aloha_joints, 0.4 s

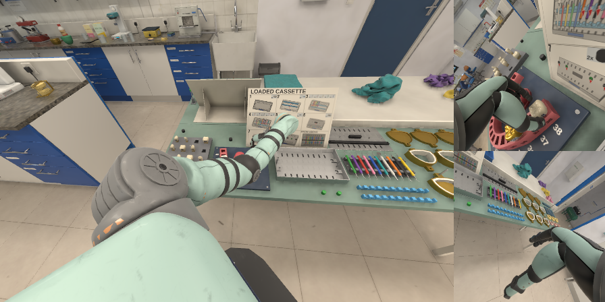R joints 36 -13 18 131 59 -164 56, 439 -224 1041, 0 0 -100, 100 0 0, 81, tips 13 -10 103, 18 89 104, 3 90 105. L joints 50 11 26 48 10 -135 158, 515 417 843, 0 0 -100, 60 -80 0, 23, tips 13 -15 104, 13 -64 106, 5 -36 61. Torso joints 301. Base. Head 52 45. Camera 80 65 1429, 39 55 -74, 78 -62 -6
[0.864, 0.187, 0.458, 0.838, 0.168, -2.364, 2.761, 0.29, 0.013, -0.015, 0.104, 0.013, -0.064, 0.106, 0.005, -0.036, 0.061, 0.623, -0.226, 0.320, 2.285, 1.024, -2.871, 0.981, 1.00, 0.013, -0.010, 0.103, 0.018, 0.089, 0.104, 0.003, 0.090, 0.105, 0.301, 0.000, 0.000, 0.000, 0.899, 0.784]

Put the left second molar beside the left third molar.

[0.775, 0.146, 0.478, 1.140, 0.188, -2.501, 2.608, 0.32, 0.013, -0.013, 0.104, 0.013, -0.066, 0.106, 0.005, -0.036, 0.062, 0.623, -0.228, 0.320, 2.286, 1.024, -2.872, 0.981, 1.00, 0.013, -0.010, 0.103, 0.018, 0.089, 0.104, 0.003, 0.090, 0.105, 0.301, 0.000, 0.000, 0.000, 0.898, 0.784]
